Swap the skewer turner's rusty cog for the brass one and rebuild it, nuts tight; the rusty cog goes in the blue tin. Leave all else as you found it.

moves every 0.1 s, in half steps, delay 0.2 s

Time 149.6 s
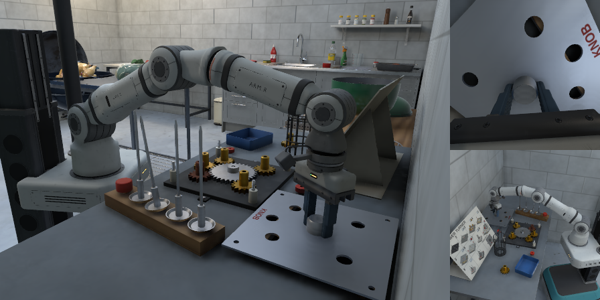C518 R543587391500600500454500589042e469515447

R500502500
hold
hold
hold
hold
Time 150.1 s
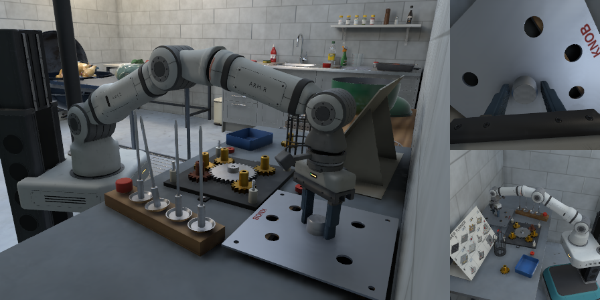C518 R543587392500600500454500589053e469515447

hold
R500502500
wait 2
R500492500
R500482500
R500470500
R497460502500500500484
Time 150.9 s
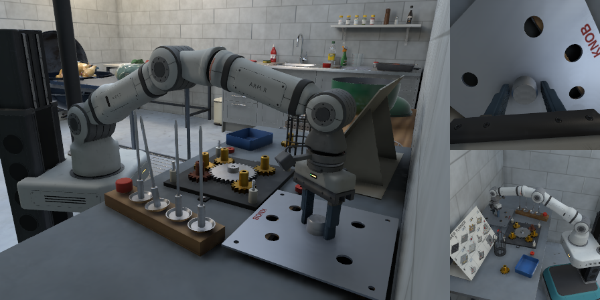C518 R543587392500600500454500589053e469515447

R486450515500502500500
R470444533500504500500
R445448561500508500500
R422458581500510500500
R410468595500510500500
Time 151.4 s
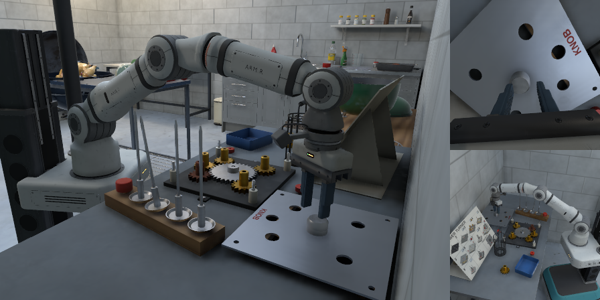C518 R537574398500600500457500590037e463501453

R406476600501510502500
R406486603501512502500
R405490601501512502500
R405492601501510502500
R405494601501510502500
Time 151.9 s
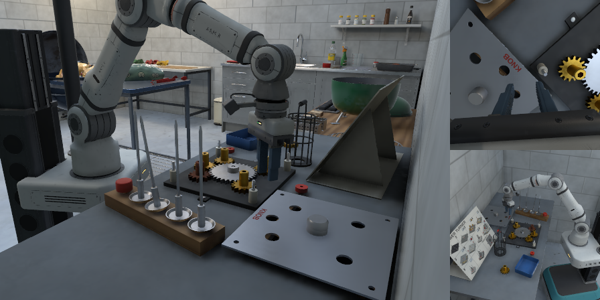C518 R516569421500600499465501594037e441474471

R405498601501510502500
R406500600501510502500
R413508592503510500500
R427516580503510500500
R450522554
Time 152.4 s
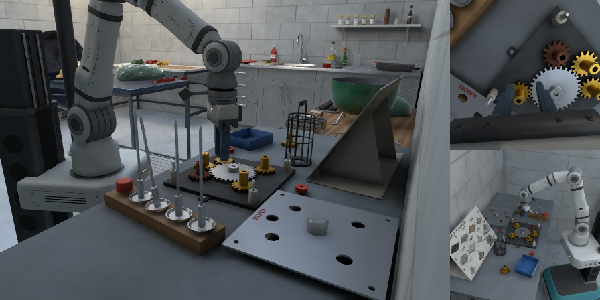C518 R492568447500600499474501597037e419463488

R472524529501504502500
R488518511
R496508505
R500502503500500500500
hold
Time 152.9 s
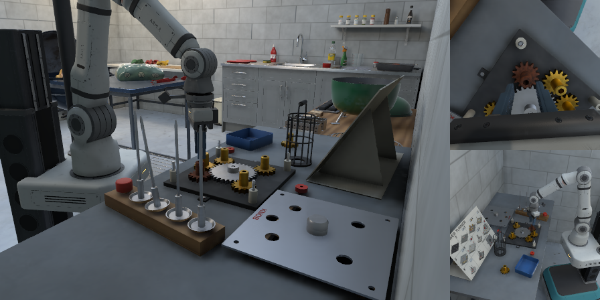C518 R482573457500600500478500598037e414461492

R500500500
hold
R500502500
R500512500
R500524500
R500536500
R500542500
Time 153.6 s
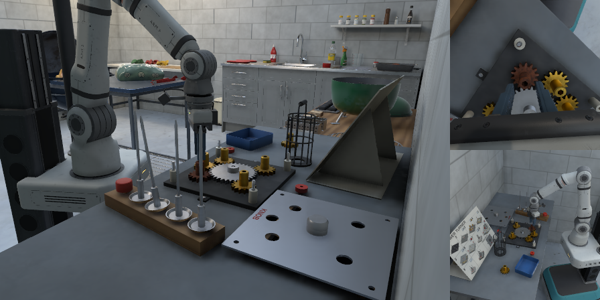C518 R482576457500600500478500598037e415461491

R499538498
R499526498
R500512500
hold
hold
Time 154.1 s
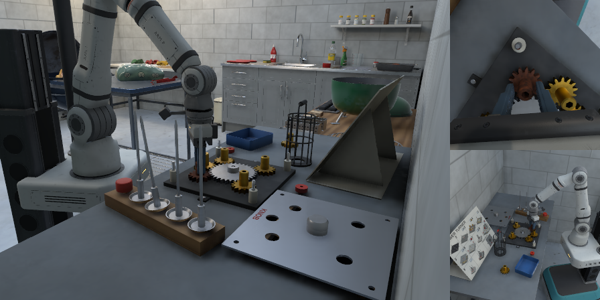C518 R482583457500600500478500598037e420463489

R498500501500500500464
hold
R500500500
hold
hold
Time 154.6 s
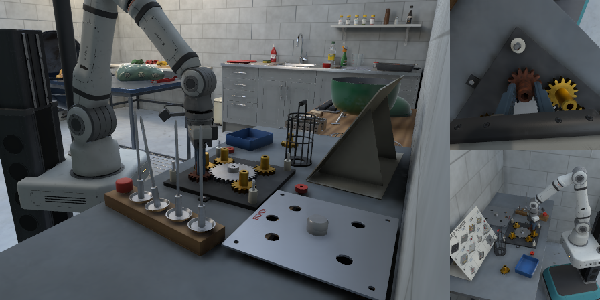C518 R482584458500600500478500598023e420463489

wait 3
R500492500
R500482500
R500468500
R501456502
R504434509
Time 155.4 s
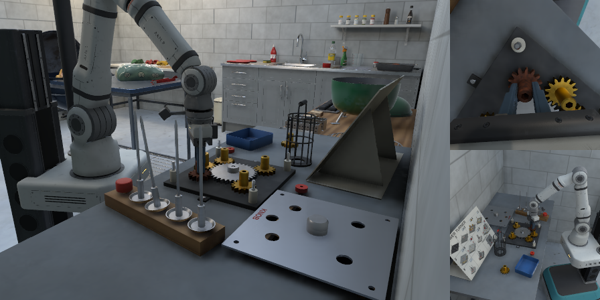C518 R482581458500600500478500598023e418462490

R510416525
R521420551
R534440576
R542466595
R545486603
